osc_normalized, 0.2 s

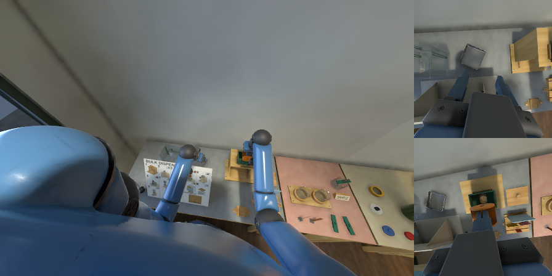R 574 -32 320, 25 7 -97, 26 -97 -1, 2. L 469 240 253, 42 0 -91, 0 -100 0, 62. Base. Camera 99 29 1003, 56 23 -79, 39 -92 0

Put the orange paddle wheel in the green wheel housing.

[0.135, 0.027, -0.048, -0.002, 0.010, -0.013, 1.00, 0.000, 0.000, 0.000, 0.000, 0.000, 0.000, -0.31, 0.000, 0.000, 0.000]
